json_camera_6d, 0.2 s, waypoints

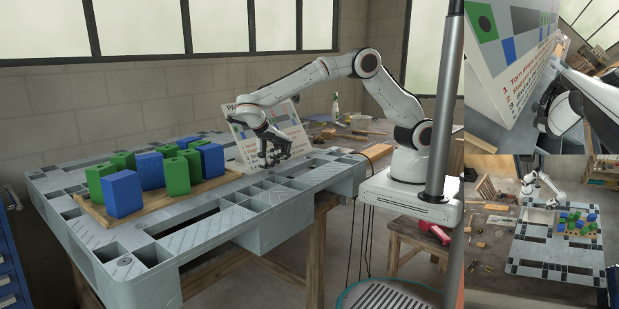R 153 53 1206, 6 96 28, 72 -23 65, 0, tips 25 52 155, 26 81 157, 9 63 95, -14 59 85, -30 58 77. Base. Camera 1396, -6 -96 -28
{"arm": {"position": [0.153, 0.053, 1.206], "rotation": [-0.689, -0.163, 0.706, 0.723, -0.233, 0.651], "gripper": 0.000, "thumb": [0.025, 0.052, 0.155], "index": [0.026, 0.081, 0.157], "middle": [0.009, 0.063, 0.095], "ring": [-0.014, 0.059, 0.085], "little": [-0.030, 0.058, 0.077]}, "base": [0.000, 0.000, 0.000]}

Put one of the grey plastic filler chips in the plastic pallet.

{"arm": {"position": [0.153, 0.053, 1.206], "rotation": [-0.689, -0.163, 0.706, 0.722, -0.233, 0.651], "gripper": 0.000, "thumb": [0.026, 0.055, 0.153], "index": [0.026, 0.078, 0.156], "middle": [0.009, 0.063, 0.095], "ring": [-0.014, 0.059, 0.085], "little": [-0.030, 0.058, 0.077]}, "base": [0.000, 0.000, 0.000]}
